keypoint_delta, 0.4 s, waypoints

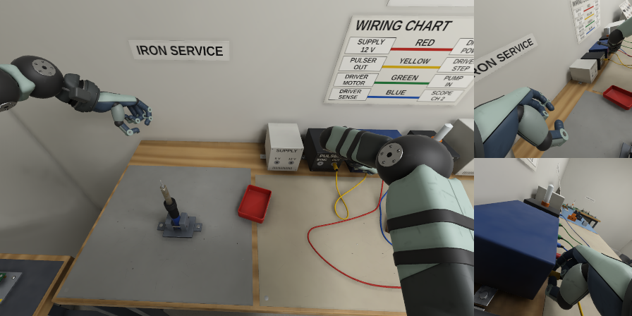R 440 531 479, 21 90 39, 95 -9 -30, 0, tips 8 31 89, 15 47 92, 6 38 53, -9 36 47. L -231 309 407, 39 90 -18, -43 0 -90, 12, tips 14 -22 91, 14 -57 92, 5 -36 63, -8 -34 56. Base. Head 0 45. Camera 569, 0 71 71, 100 0 0

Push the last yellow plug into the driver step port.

R500499501497498502497498503t510524480i507475476r500500500 L500501502498500495502500503t500500500i500500500m500500500r500500500 B500500501
